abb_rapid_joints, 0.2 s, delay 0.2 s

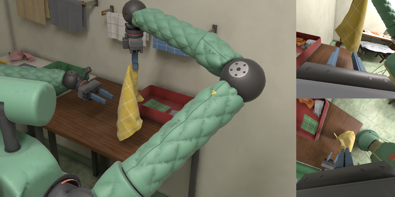R joints 130 29 -95 103 -53 96 -58, 620 -1 381, 0 0 -100, -74 -68 0, 2. L joints 112 69 -113 124 -3 35 92, 627 156 182, 2 -99 -17, -100 -2 -1, 40. Torso joints 455. Camera -357 -710 903, 73 48 -48, 56 -83 2
T_ROB_R: MoveAbsJ [129.9,28.9,-95.1,103.0,-53.1,96.2,-58.1], vmax, fine, tool0;
T_ROB_R: g_MoveTo 1.8;
T_ROB_L: MoveAbsJ [111.7,68.7,-112.9,123.7,-3.0,35.3,92.1], vmax, fine, tool0;
T_ROB_L: g_MoveTo 40.1;
Set_torso [455.1];

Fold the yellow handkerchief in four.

T_ROB_R: MoveAbsJ [127.6,29.2,-92.3,103.2,-54.4,97.6,-72.4], vmax, fine, tool0;
T_ROB_R: g_MoveTo 2.9;
T_ROB_L: MoveAbsJ [111.6,68.7,-112.9,123.7,-3.0,35.2,91.9], vmax, fine, tool0;
Set_torso [456.0];
